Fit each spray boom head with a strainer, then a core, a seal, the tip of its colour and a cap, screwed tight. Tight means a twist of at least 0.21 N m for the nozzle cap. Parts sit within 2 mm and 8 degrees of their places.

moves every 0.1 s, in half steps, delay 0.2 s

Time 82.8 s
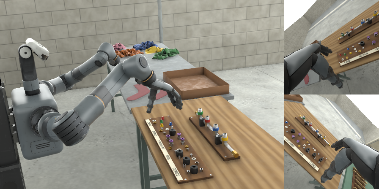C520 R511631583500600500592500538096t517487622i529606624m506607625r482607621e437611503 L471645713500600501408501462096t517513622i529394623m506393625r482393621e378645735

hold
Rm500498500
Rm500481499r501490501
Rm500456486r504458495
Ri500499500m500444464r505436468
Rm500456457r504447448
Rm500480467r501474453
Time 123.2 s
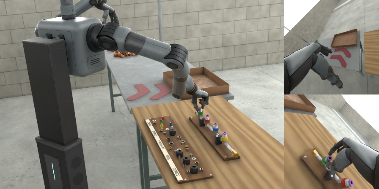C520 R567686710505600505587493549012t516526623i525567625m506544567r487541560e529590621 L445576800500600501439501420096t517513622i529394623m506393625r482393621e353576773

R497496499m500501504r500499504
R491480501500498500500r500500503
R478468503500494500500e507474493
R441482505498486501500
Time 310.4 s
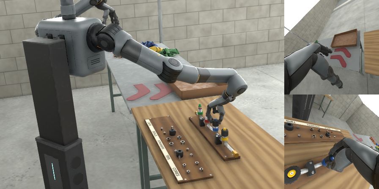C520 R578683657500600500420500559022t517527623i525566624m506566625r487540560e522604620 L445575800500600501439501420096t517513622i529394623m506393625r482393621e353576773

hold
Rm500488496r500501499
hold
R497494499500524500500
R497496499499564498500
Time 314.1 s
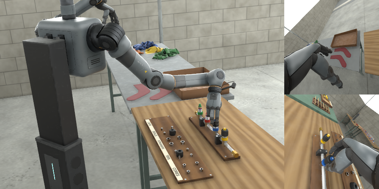C520 R578682657500600500465500406038t517519624i526573624m506574625r487541561e502623657 L445576800500600501439501420096t517513622i529394623m506393625r482393621e353576773

hold
hold
Rr500500501
hold
R500502500
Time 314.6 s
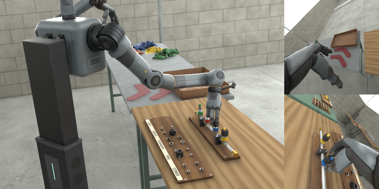C520 R578682657500600500466500406039t517519624i526574624m506575624r487540566e502623657 L445576800500600501439501420096t517513622i529394623m506393625r482393621e353576773

R502502499
hold
hold
R499500498500494500500
R499500498500456500500
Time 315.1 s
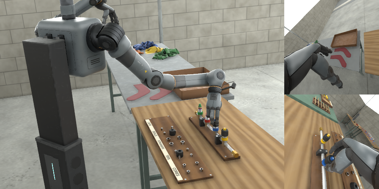C520 R579683657500600500466500406039t517519624i526574624m506575624r487540567e502623657 L445575800500600501439501420096t517513622i529394623m506393625r482393621e353576773

R498500501500416500500e438556442
R496500501500398500500
R496500501500394500500
R497502502501394502500
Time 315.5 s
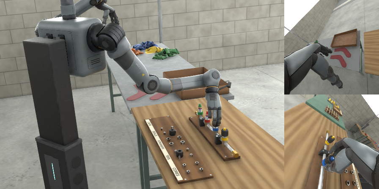C520 R579683657500600500498500400039t517519624i526574624m506575624r487540567e495629651 L445576800500600501439500420096t517513622i529394623m506393625r482393621e353576773

R498502501501394502500e447520396
R500502500500394500500
R500502500502394499500
R500500500503394501500e484478388
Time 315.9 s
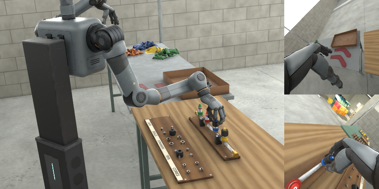C520 R578683658499600499571500430039t517519624i526574624m506575624r487540567e482637631 L445575800500600501439501420096t517513622i529394623m506393625r482393621e353576773

R501498497501392502500
R501498497501392502500
R503498498503396501500
R504496499504402502500
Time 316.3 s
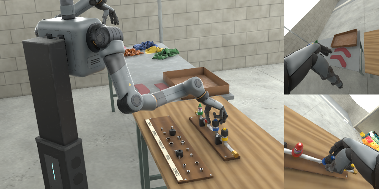C520 R577683658500600498600501504039t517519624i526574624m506575624r487540567e478633607 L445575800500600501439501420096t517513622i529394623m506393625r482393621e353576773

R504496499504408502500
R505496497503412501500
R506496494501416502500
R507494496501414502500e566458521
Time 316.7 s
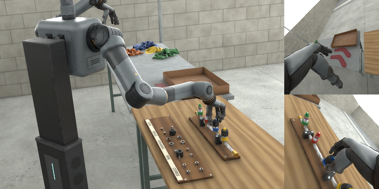C520 R577683658500600499569501572039t517519624i526574624m506575624r487540567e491616589 L445575800500600501439501420096t517513622i529394623m506393625r482393621e353576773

R506494498501408502500e560488547
R506492501502402503500t500504500i500498500m500498500
R506492501502398503500t500506500i500496500m500496500
R506492501501394502500i500496500m500496500
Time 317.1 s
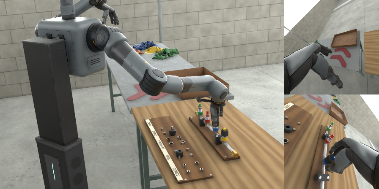C520 R577684657501600498508501600039t517519624i526574624m506575624r487540567e505606591 L445575800500600501439501420096t517513622i529394623m506393625r482393621e353576773

R506494501501396502500t500505500i500496500m500496500
R503492501499406503500t500505500i500496500m500496500
R503492501499444503500i500496500m500496500
Rt500500499i500496500m500496500
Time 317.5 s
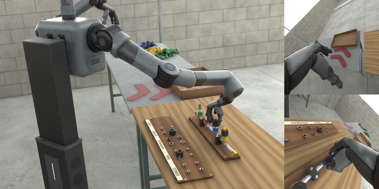C520 R577684657501600501435500576029t517525624i526570624m506570624r487540567e519605611 L445575800500600501439501420096t517513622i529394623m506393625r482393621e353576773

R501496502498502501500i500496500m500501500
R501496502500506500500i500495500m500501500
R501496502500504500500t500505499i500499499m500498499
Rt501512498i500497499m500494499r500501498
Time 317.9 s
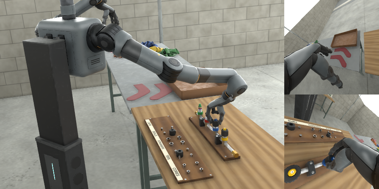C520 R577683657500600500418500558026t517524624i525566625m506568625r487540567e522604620 L445576800500600501439501420096t517513622i529394623m506393625r482393621e353576773

Rr500500497
Ri500495499m500495499
R500498500500508500500t501513497i499493498m500494498r500500497
R500500500500544500500t501515496i499492498m500493497r500500497
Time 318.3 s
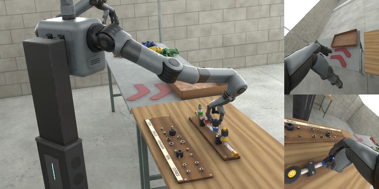C520 R578683657500600500419500559024t517526623i525566625m506567625r487540565e522604620 L445575800500600501439501420096t517513622i529394623m506393625r482393621e353576773

R501500502499582498500t501514496i499493498r500500497
R501498502501600497500t501515496r500500497
R501500502502606499500t501517495i499492497m500492497r500500497e438502397
R503500501502604499500t501519495i499491497m500491497
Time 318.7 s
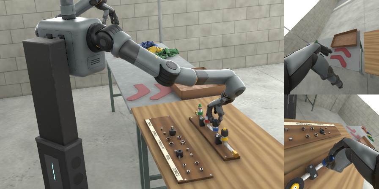C520 R577683657500600499442501582023t517527623i525566624m506567624r487540562e518605610 L445576800500600501439501420096t517513622i529394623m506393625r482393621e353576773

R503500501499598498500t501520494i499490497r500501498
R504502502499594498500r500501498e438516452
R504502502501590497500m500490496e431542476
R503500501502590496500 L503500498
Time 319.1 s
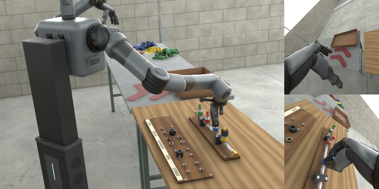C520 R577683657500600499517501599022t517527623i525566624m506567624r487540559e505605590 L445575800500600501439501420096t517513622i529394623m506393625r482393621e353576773

R504500499502590499500r500501499 L504500499
R504502499502590499500e427586553
R503502498499596498500
R503502498496604498500
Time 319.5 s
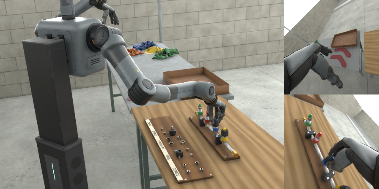C520 R577683658499600500575501566022t517527623i525565624m506567624r487541557e490617589 L445575800500600501440501420096t517513622i529394623m506393625r482393621e353576773

R502502496496606498500
R502502496499606498500e490542605
R501502494499606498500
R501500494497606499500
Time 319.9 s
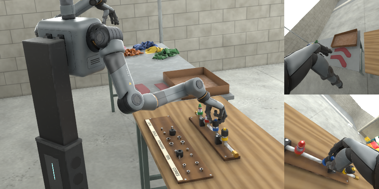C520 R578683658499600500600501495022t517527623i525565624m506567624r487542556e478634609 L445576800500600501440501420096t517513622i529394623m506393625r482393621e353576773

R501500494497606499500
R501500494497606499500
R500500493498606501500e563470593
R500500493500606500500
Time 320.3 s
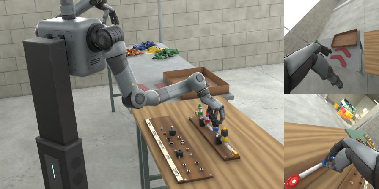C520 R578683658500600501565501424022t517527623i525565624m506567624r487542556e482637633 L445576800500600501440501420096t517513622i529394623m506393625r482393621e353576773

R500500493499604498500
R499498496498594501500t501515496i500493498m500493498r500501500
R499498498499558503500t501505499i500498499m500498499r500501500 L496498498
Rt500499500i500501500m500501500r500499500
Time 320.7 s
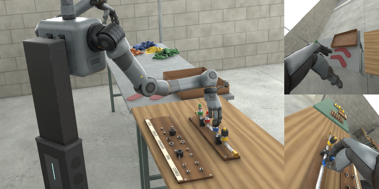C520 R579683658500600501490501400022t517527623i525564624m506566624r487542556e496628653 L445576800500600501439501420096t517513622i529394623m506393625r482393621e353576773

Rt500499500i500501500m500501500r500499500
Rt500499500i500502500m500502500
Rt500499500i500503500m500503500
Rt500495500i501507500m500506500r500500502
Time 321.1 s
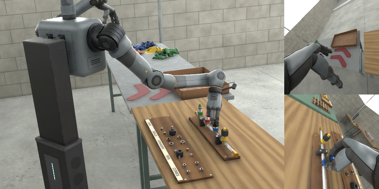C520 R579683657499600500465500406026t517524623i525566624m506568624r487542556e503623657 L445575800500600501439501420096t517513622i529394623m506393625r482393621e353576773

R502500499t500494500r500499505
Rt500495500r500499507
Rt500498500r500498506
Ri500501500m500501500r500499505
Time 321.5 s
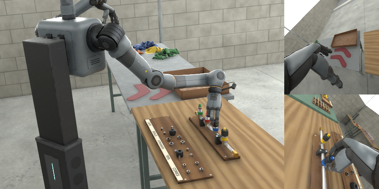C520 R579683657499600500465500406035t517521624i526572624m506573624r487542558e503623657 L445575800500600501439501420096t517513622i529394623m506393625r482393621e353576773

hold
Rr500500502
hold
hold
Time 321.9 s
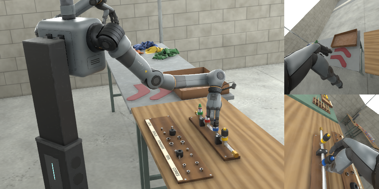C520 R579683657499600500466500406039t517518624i526574624m506574624r487540566e503623657 L445575800500600501439501420096t517513622i529394623m506393625r482393621e353576773

R499500498500456500500
R499500498500410500500r500500501
R496500501500394500500
R496500501500392500500e429548406 L498498497
R496502501500390500500 L499500498
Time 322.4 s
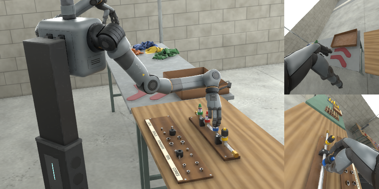C520 R579683657499600500498500400039t517518624i526574624m506575624r487540566e495629652 L445576800500600501439500420096t517513622i529394623m506393625r482393621e353576773

R498502501502390499500
R499502503503392501500e455504391
R498500501501392502500
R500500500501390502500
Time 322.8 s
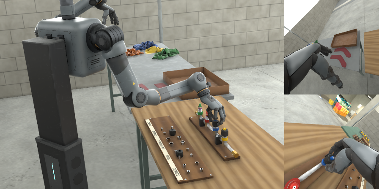C520 R578683658500600499573500432039t517518624i526574624m506575624r487540567e481637630 L445576800500600501439501420096t517513622i529394623m506393625r482393621e353577773

R500500500503390501500e507460386
R500498500503390501500
R502498496503392501500
R503498498503402501500
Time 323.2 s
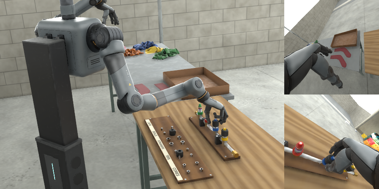C520 R578683658499600499600501508039t517518624i526574624m506575624r487540567e478632606 L445576800500600501439501420096t517513622i529394623m506393625r482393621e353576773

R503498498501410502500
R502498496501412502500t500505500i500496500m500496500
R505496497502414503500e571438499
R506494498502414503500t500505500m500496500
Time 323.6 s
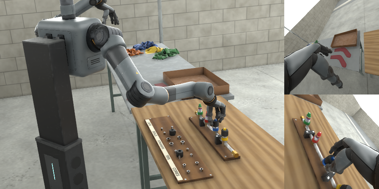C520 R577684658500600498566501575039t517518624i526574624m506575624r487540567e492614588 L445575800500600501439501420096t517513622i529394623m506393625r482393621e353576773

R503494501502406503500t500504500i500496500m500496500
R503492501501408502500t500504500m500496500
R503492501503442501500t500504500i500496500m500496500
Rt500499500i500496500m500496500
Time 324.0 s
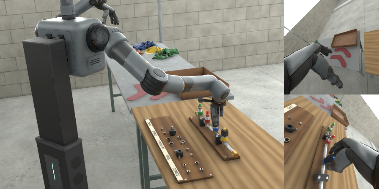C520 R577684657501600499503501600030t517524624i526570624m506570624r487540567e506606593 L445576800500600501439501420096t517513622i529394623m506393625r482393621e353576773

R502496499501502502500i500499500m500498500 L499498498
R501498497499514503500t501513497i500496499m500495498r500501498
R502500499498546501500t502527491i499489496m500489495r500500497
R502500499499578498500t504536486i499483495m500484493
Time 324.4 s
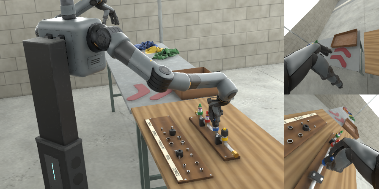C520 R577683657501600500479500598026t517524624i525567625m506567625r487540567e511606598 L445576800500600501439501420096t517513622i529394623m506393625r482393621e353576773

R500500500501590497500m500484493r500500497e438516450
R500500500502590499500i499483495m500483493r500500497e434536469
R502500503502590499500r500500497
R501500504501590497500r500500497e427570517
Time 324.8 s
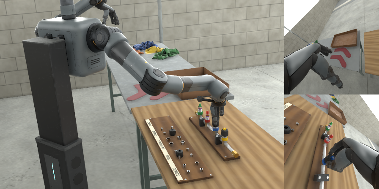C520 R577683657500600499528501596022t517528623i525567624m506566624r487540564e502607589 L445575800500600501439501420096t517513622i529394623m506393625r482393621e353576773

R502500503501592497500 L500500500
R502502503500600500500r500500497
R501502502499608498500
R503502501499612498500
